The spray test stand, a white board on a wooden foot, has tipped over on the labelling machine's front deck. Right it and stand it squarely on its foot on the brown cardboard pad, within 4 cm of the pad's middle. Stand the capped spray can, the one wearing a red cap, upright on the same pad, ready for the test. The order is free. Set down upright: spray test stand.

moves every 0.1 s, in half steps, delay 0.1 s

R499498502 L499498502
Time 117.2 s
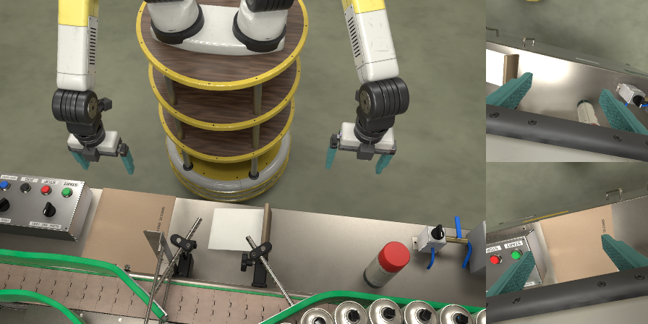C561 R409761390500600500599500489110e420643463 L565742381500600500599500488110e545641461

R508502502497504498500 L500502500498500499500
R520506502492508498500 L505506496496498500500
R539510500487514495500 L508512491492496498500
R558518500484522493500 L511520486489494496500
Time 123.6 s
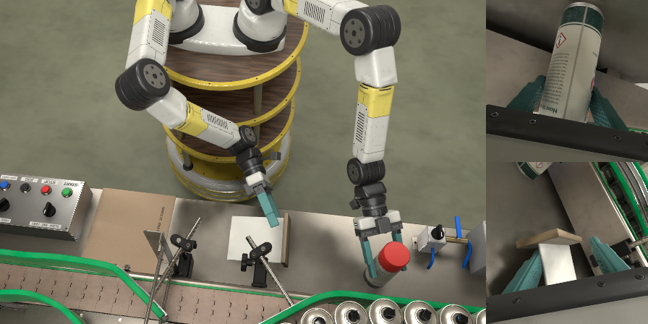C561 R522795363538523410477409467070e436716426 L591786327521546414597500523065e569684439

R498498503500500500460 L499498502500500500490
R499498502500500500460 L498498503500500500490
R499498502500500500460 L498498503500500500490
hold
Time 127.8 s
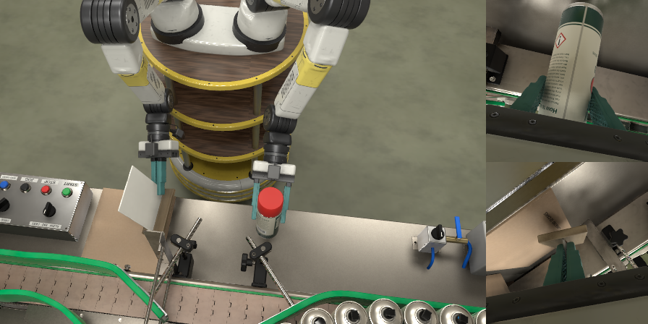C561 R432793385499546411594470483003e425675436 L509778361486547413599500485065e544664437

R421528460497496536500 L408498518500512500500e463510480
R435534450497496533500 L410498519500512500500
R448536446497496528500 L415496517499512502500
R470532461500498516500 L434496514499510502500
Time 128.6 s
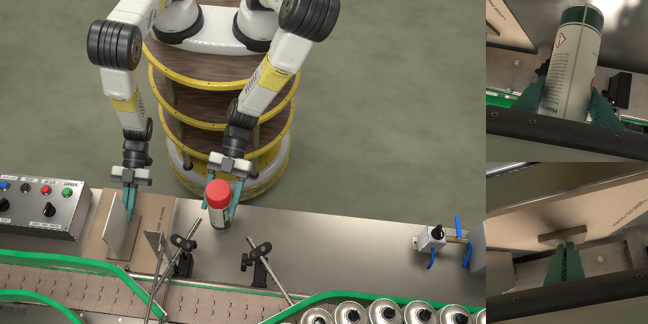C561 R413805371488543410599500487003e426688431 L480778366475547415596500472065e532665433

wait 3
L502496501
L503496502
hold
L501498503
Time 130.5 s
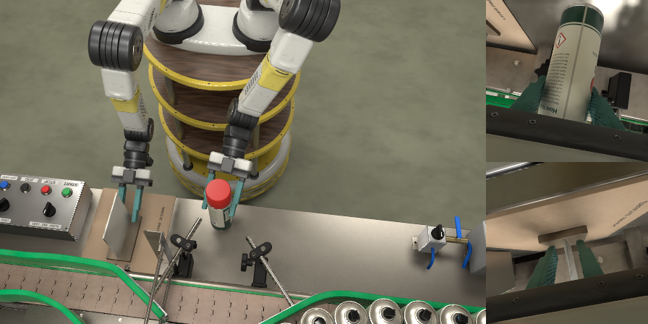C561 R413804373488543410599500487033e426688431 L479778366474547416596500471065e532665433

R503476546 L444496516500512500500
R503464565 L417496523498516499500
R488458574 L399498526498518499500
R462452568 L392500529500520500500e457516486
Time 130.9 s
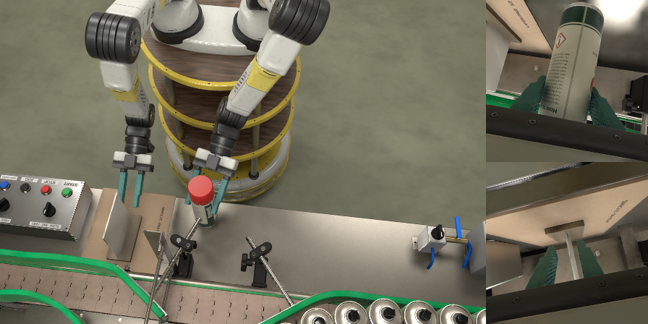C561 R413798385488543411599500487033e424682434 L463778370466547419592499461065e524666431

R444450560 L392504529500520500500
R440452555 L395506528499516502500
R446460544 L400512527500514500500
R460470532e474478520 L409516525500512500500
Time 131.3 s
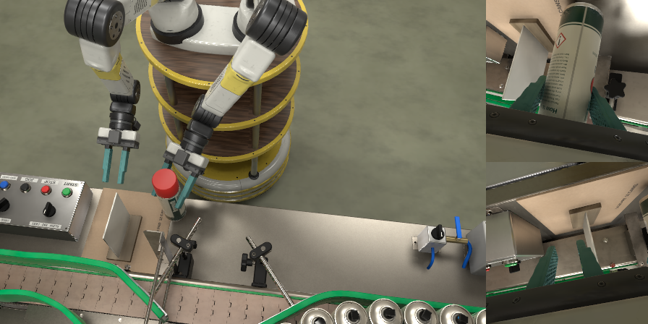C561 R400788397488543410599500487033e415673440 L440780376455547424586499449065e512671428

R477482519e489488510 L432520520
R490492508 L467522513
L491516504
L501506503500502500500
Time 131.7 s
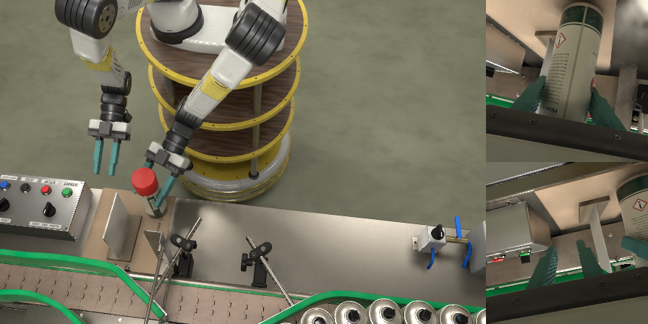C561 R397786399488543410599500487033e413671441 L430785378453546425585500447065e504676426

hold
R502498501
hold
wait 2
R504498500
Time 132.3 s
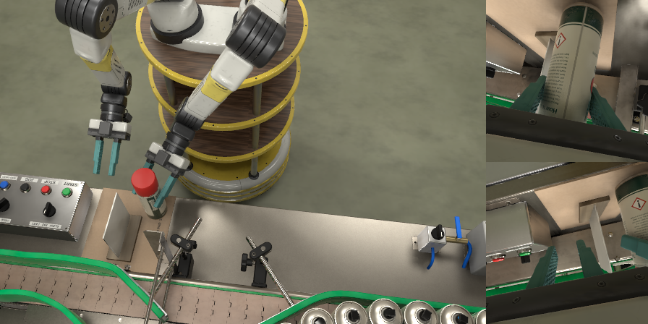C561 R397786399488543410599500487033e413671441 L430785378453546425584500446065e505676426

hold
hold
hold
L501498503500500500500
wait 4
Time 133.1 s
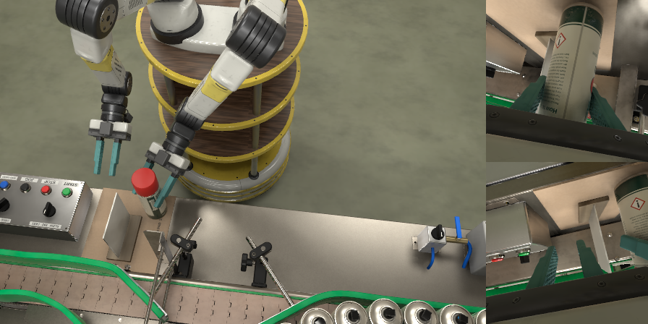C561 R398786399488543410599500487033e413671441 L430785378453546425584500446065e505676426

hold
hold
hold
L502498501500500500530
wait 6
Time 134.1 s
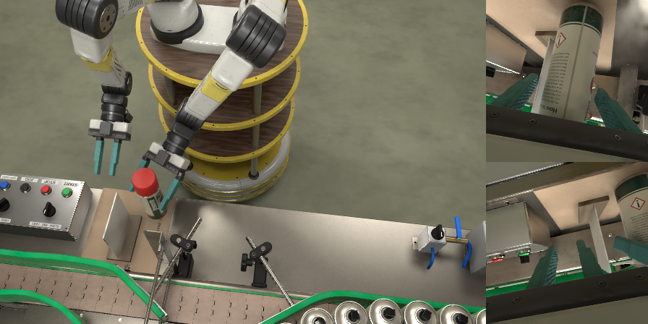C561 R398786399488543410599500487033e413671441 L430785378453546425584500446095e505676426

hold
L501498505
L509492517501500498500
L519484530
L532472547
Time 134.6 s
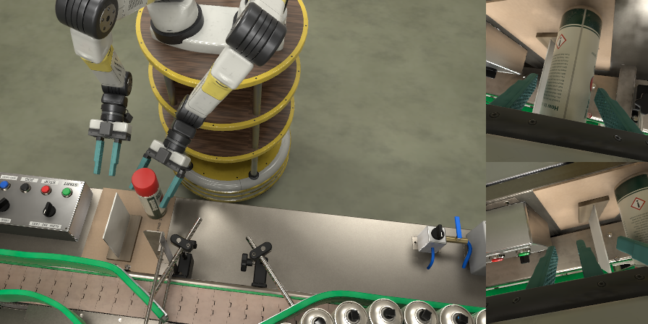C561 R398786399488543410599500487033e413671441 L432783382453547425584499446095e505674427

L540462561
L544456568
L541458564
L531468549
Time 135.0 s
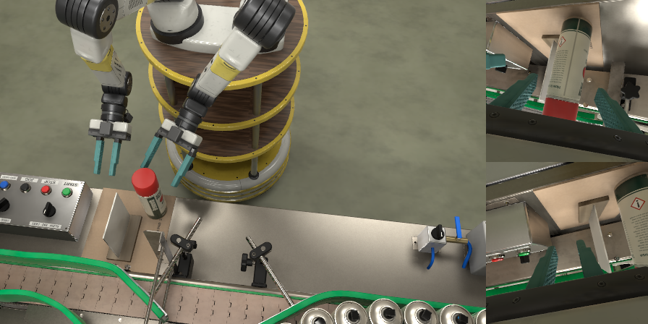C561 R398786399488543410599500487033e413671441 L441775396453547425584500446095e510664432

L520480533
L510490518
hold
hold
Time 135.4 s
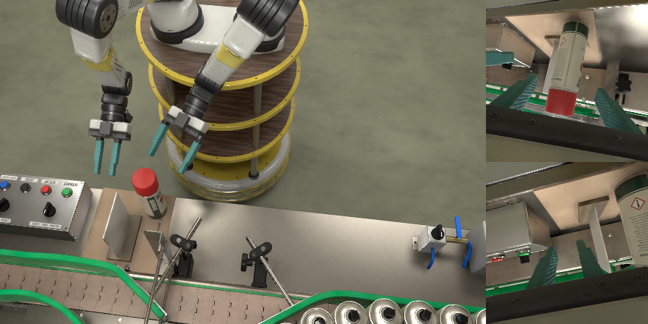C561 R398786399488543410599500487033e413671441 L444772400453547425584499446095e511661434

hold
hold
hold
hold
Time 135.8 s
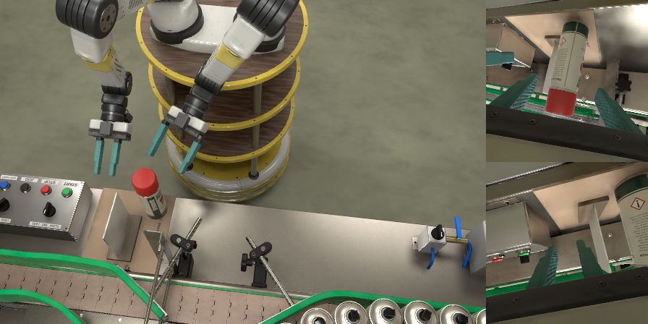C561 R398786399488543410599500487033e413671441 L444772400453547425584499446095e511661434

hold
hold
hold
hold
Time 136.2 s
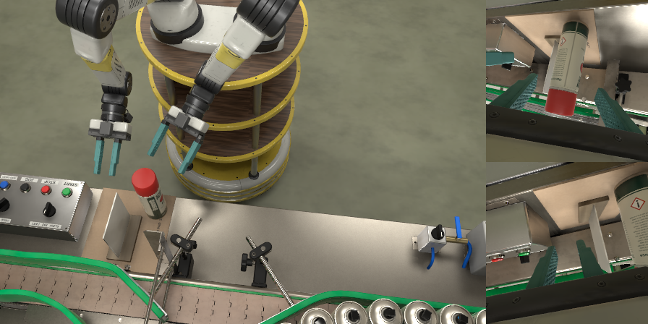C561 R398786399488543410599500487033e413671441 L444772400453547425584499446095e511661434

done
